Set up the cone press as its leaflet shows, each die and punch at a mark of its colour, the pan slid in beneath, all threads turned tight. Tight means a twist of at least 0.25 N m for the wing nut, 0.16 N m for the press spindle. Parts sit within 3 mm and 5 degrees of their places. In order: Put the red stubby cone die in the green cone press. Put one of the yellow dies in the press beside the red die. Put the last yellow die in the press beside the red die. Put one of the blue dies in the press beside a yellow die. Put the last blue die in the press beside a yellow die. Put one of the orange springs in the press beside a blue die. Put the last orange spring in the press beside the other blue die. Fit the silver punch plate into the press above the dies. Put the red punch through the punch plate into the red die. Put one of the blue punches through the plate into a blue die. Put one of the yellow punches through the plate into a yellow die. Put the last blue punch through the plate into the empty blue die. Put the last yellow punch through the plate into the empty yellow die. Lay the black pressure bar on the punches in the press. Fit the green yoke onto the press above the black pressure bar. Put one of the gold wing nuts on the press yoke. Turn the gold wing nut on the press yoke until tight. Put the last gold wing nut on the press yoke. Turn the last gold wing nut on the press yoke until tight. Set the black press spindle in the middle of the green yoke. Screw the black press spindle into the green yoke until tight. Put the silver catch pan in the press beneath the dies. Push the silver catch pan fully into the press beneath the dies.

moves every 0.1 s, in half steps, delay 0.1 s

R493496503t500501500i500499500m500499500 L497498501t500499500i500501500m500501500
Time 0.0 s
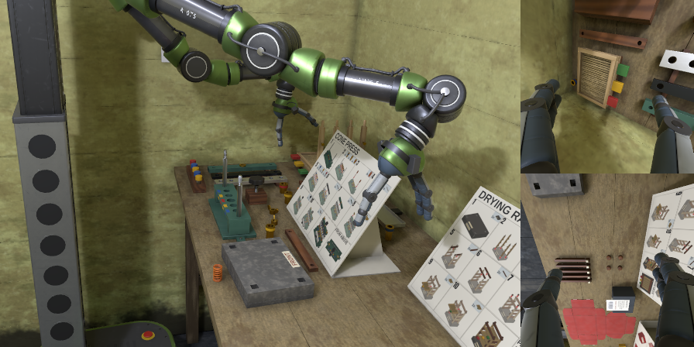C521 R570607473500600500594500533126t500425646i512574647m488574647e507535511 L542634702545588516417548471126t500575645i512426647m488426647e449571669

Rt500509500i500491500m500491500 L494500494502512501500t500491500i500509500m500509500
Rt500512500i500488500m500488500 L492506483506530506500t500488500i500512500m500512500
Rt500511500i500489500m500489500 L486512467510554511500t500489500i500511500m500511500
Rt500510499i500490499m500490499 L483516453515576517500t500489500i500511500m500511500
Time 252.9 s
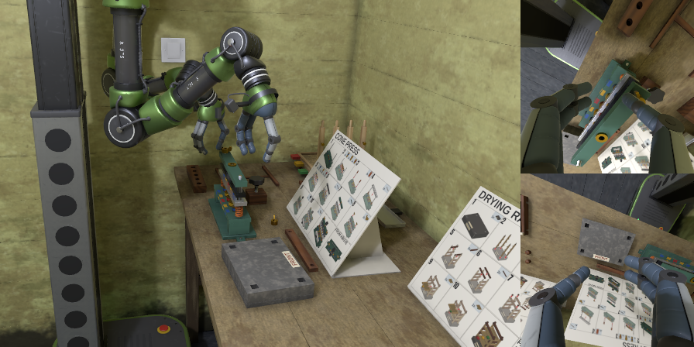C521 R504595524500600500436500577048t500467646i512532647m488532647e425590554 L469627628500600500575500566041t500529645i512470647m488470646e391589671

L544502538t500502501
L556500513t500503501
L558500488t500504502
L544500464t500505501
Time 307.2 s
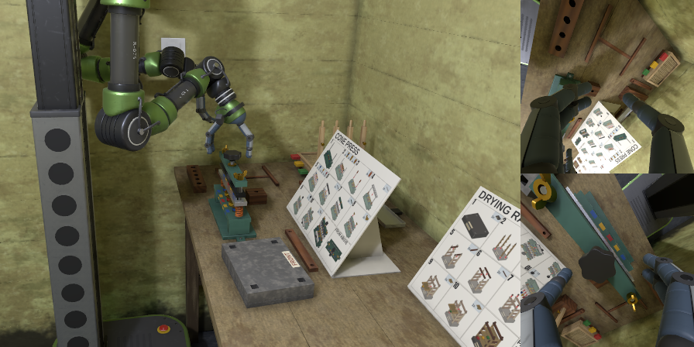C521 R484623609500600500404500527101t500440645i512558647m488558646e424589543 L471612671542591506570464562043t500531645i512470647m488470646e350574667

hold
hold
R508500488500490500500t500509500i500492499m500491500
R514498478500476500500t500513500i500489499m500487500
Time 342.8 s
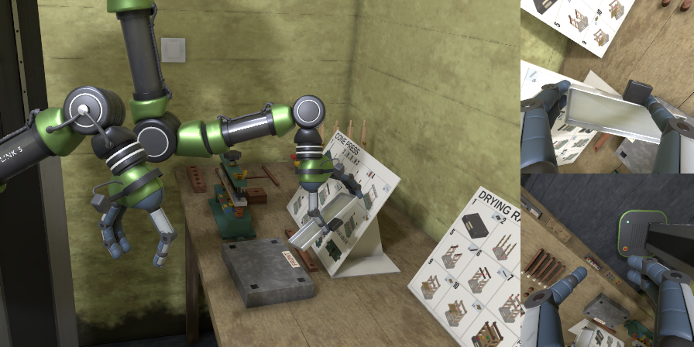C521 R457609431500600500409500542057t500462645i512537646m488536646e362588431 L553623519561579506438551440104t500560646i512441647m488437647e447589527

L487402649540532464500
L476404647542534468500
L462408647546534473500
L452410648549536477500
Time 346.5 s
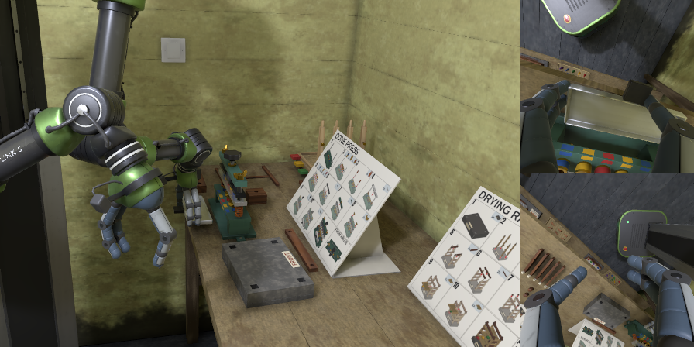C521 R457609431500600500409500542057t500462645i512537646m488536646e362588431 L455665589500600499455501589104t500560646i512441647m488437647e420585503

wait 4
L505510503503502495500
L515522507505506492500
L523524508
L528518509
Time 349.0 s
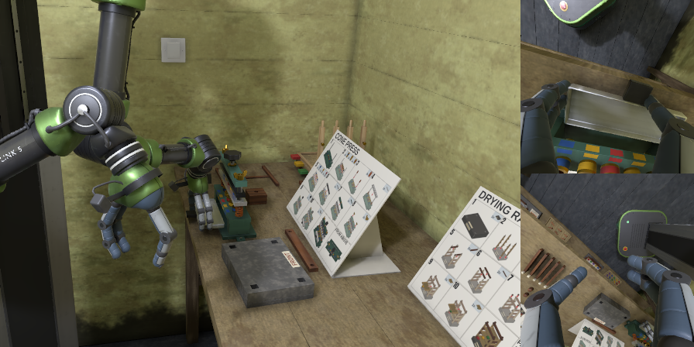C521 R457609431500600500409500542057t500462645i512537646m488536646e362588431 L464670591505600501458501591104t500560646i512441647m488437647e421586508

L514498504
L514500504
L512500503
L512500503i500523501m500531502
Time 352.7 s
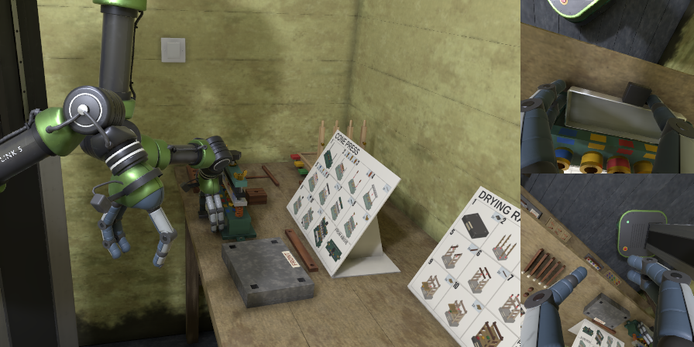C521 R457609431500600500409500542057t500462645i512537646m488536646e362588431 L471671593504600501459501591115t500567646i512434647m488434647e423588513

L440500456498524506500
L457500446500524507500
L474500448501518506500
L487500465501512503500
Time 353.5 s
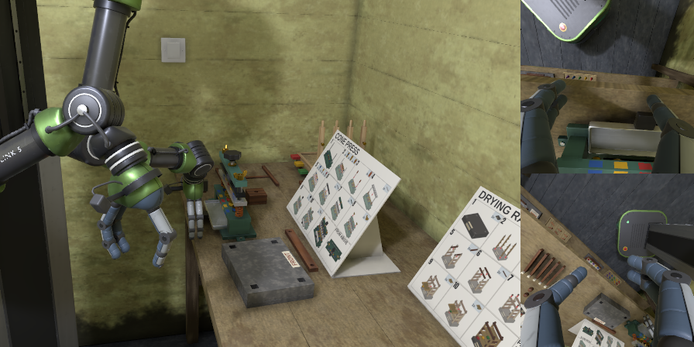C521 R457609431500600500409500542057t500462645i512537646m488536646e362588431 L462671583500600500476500597115t500567646i512434647m488434647e416584504

L547500512
L549498513
L539498509
L526498507
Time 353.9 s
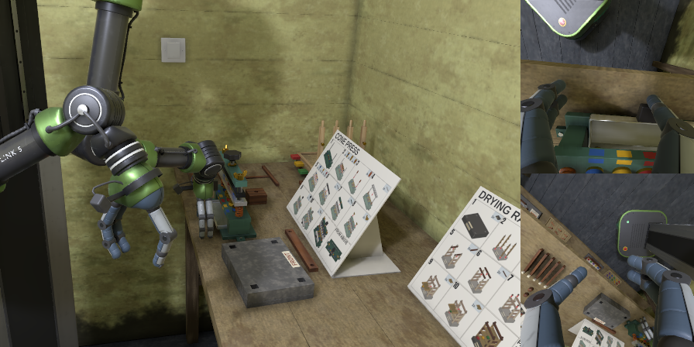C521 R457609431500600500409500542057t500462645i512537646m488536646e362588431 L468671585500600500476500597115t500567646i512434647m488434647e417586508

hold
hold
hold
Lt500501499
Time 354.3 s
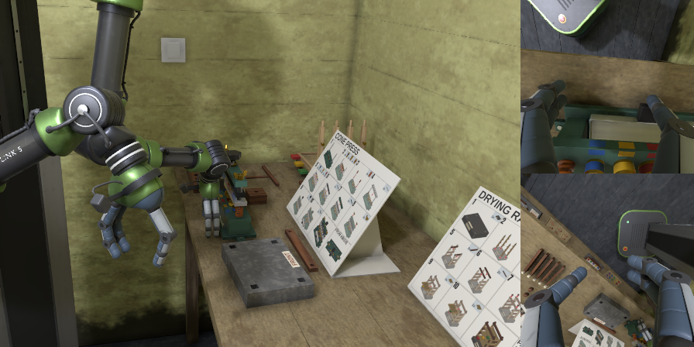C521 R457609431500600500409500542057t500462645i512537646m488536646e362588431 L471671586500600500476500597115t500567646i512434647m488434647e419586511

hold
L502500501
L506500502
L511500502
L514500504
L512500503
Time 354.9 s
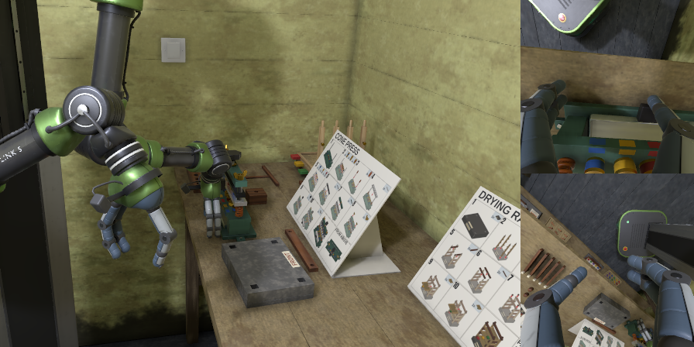C521 R457609431500600500409500542057t500462645i512537646m488536646e362588431 L473671586500600500476500597116t500568645i512434647m488434647e419587512

hold
Lt500500501
Lt500499501
hold
hold
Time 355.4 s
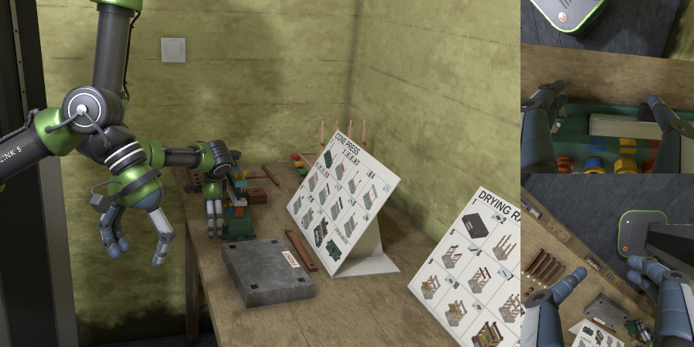C521 R456609431500600500409500542057t500462645i512537646m488536646e362588431 L473671586499600500475500597116t500568645i512434647m488434647e420587513

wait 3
L488482500
L473462494
L461424491t500499500
L451392487
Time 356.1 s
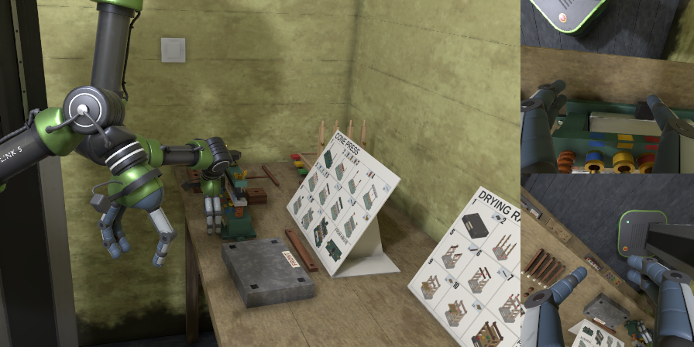C521 R457609431500600500409500542057t500462645i512537646m488536646e362588431 L472668586500600500475500597115t500567646i512434647m488434647e419586511

L440370485
L428368482t500501500
L428386482
L437410483
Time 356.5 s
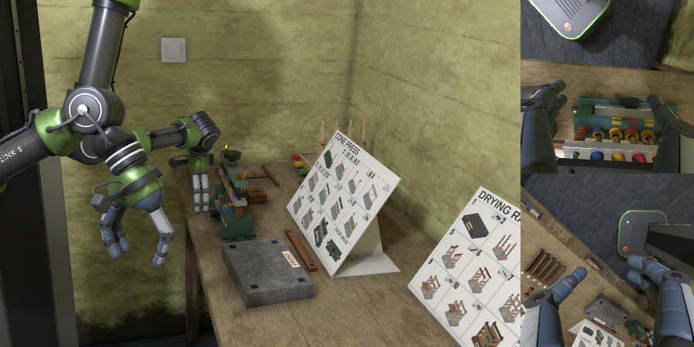C521 R457609431500600500409500542057t500462645i512537646m488536646e362588431 L462649584500600500476500597115t500567646i512434647m488434647e413583502

L460442488
hold
L491488499
hold
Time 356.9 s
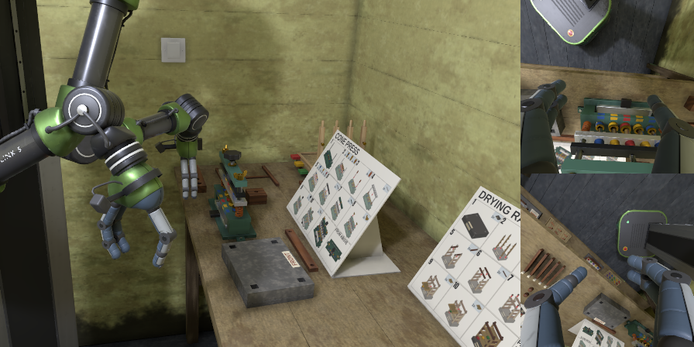C521 R457609431500600500409500542057t500462645i512537646m488536646e362588431 L456640582500600500476500597116t500568646i512434647m488434647e412580494

hold
hold
hold
hold
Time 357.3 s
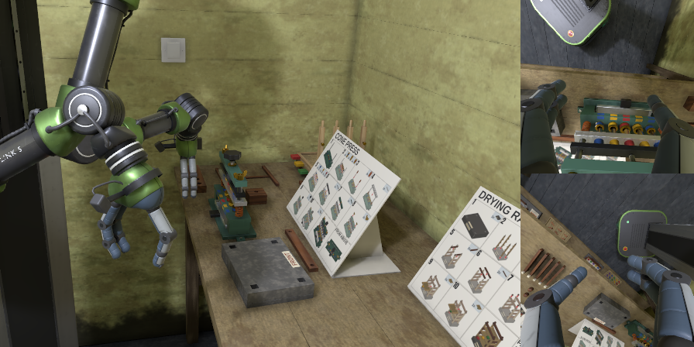C521 R457609431500600500409500542057t500462645i512537646m488536646e362588431 L456640582500600500476500597116t500568646i512434647m488434647e412580493

hold
hold
hold
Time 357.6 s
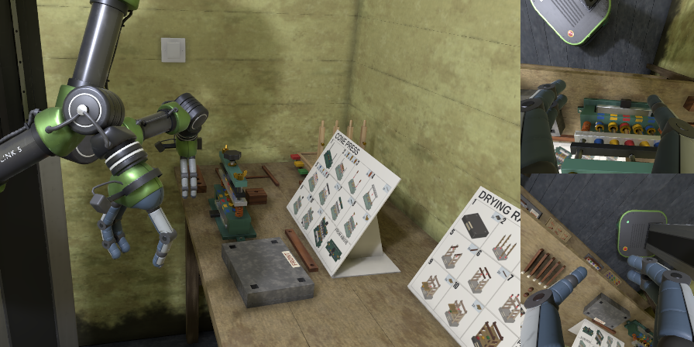C521 R457609431500600500409500542057t500462645i512537646m488536646e362588431 L456640582500600500476500597116t500568646i512434647m488434647e412580493

hold
hold
hold
hold
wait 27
done
